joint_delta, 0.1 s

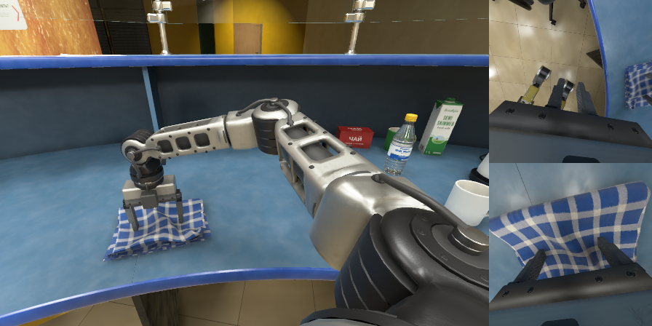R joints 98 46 -109 79 -82 77 -109, 522 -297 17, 2 -1 -100, -64 -77 -1, 99. L joints 113 18 -94 88 -68 94 -89, 428 31 189, 0 0 -100, 35 -94 0, 24. Torso joints 255. Camera 90 -73 408, 52 -72 -46, -81 -58 0

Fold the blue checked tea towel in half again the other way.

R478497493489498481493490 L499495499490501503495500 T499
